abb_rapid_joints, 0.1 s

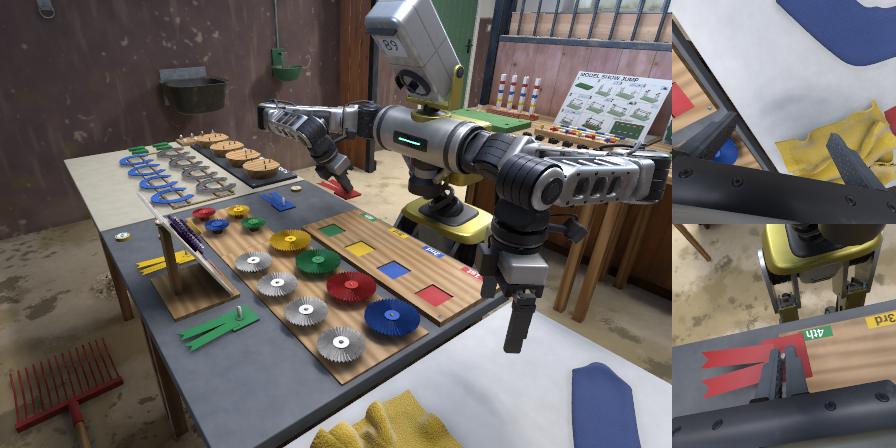R joints 92 43 -85 127 -51 97 -93, 212 -129 101, -56 -1 -83, -1 100 -1, 6. L joints 134 74 -125 86 -80 99 -31, 410 480 141, 0 0 -100, 64 77 0, 110. Torso joints 310. Base. Camera 893 721 537, -54 -71 -45, -80 60 0
T_ROB_R: MoveAbsJ [92.0,43.0,-85.4,127.3,-51.1,96.8,-92.5], vmax, fine, tool0;
T_ROB_R: g_MoveTo 6.2;
T_ROB_L: MoveAbsJ [134.1,74.4,-124.8,86.0,-79.7,99.1,-31.0], vmax, fine, tool0;
T_ROB_L: g_MoveTo 110.0;
Set_torso [309.7];
Set_base [0.0,0.0,0.0];

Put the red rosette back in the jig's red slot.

T_ROB_R: MoveAbsJ [91.0,35.9,-86.4,122.7,-53.3,85.9,-78.9], vmax, fine, tool0;
T_ROB_R: g_MoveTo 0.0;
T_ROB_L: MoveAbsJ [133.6,74.7,-125.1,86.5,-79.9,98.2,-31.0], vmax, fine, tool0;
Set_torso [316.5];
